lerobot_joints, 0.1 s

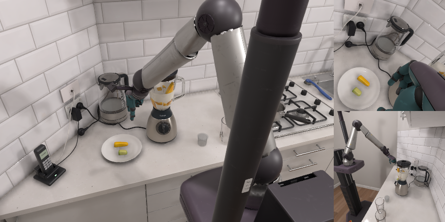R joints -26 29 3 105 -53 16 79, 544 238 1203, 0 12 -99, 100 -1 -1, 30, tips 15 16 124, 15 78 125, 6 43 74, -10 40 66, -21 39 60. Torso joints 930. Camera -279 350 1805, 77 -25 -59, -30 -95 1
{"j1.pos": -25.8, "j2.pos": 28.8, "j3.pos": 2.9, "j4.pos": 105.5, "j5.pos": -53.3, "j6.pos": 16.2, "j7.pos": 78.9, "grip.pos": 31, "thumb_x.pos": 15.0, "thumb_y.pos": 16.0, "thumb_z.pos": 124.2, "index_x.pos": 15.0, "index_y.pos": 77.6, "index_z.pos": 125.1, "middle_x.pos": 6.2, "middle_y.pos": 43.5, "middle_z.pos": 74.4, "ring_x.pos": -9.9, "ring_y.pos": 40.2, "ring_z.pos": 65.8, "little_x.pos": -21.3, "little_y.pos": 39.2, "little_z.pos": 59.6, "t1.pos": 929.9}

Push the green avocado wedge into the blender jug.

{"j1.pos": -37.3, "j2.pos": 40.0, "j3.pos": -12.9, "j4.pos": 102.4, "j5.pos": -60.1, "j6.pos": 4.6, "j7.pos": 92.8, "grip.pos": 30, "thumb_x.pos": 14.7, "thumb_y.pos": 16.0, "thumb_z.pos": 124.4, "index_x.pos": 15.0, "index_y.pos": 77.8, "index_z.pos": 125.1, "middle_x.pos": 6.3, "middle_y.pos": 43.5, "middle_z.pos": 74.6, "ring_x.pos": -9.9, "ring_y.pos": 40.2, "ring_z.pos": 65.8, "little_x.pos": -20.9, "little_y.pos": 39.2, "little_z.pos": 59.7, "t1.pos": 929.9}
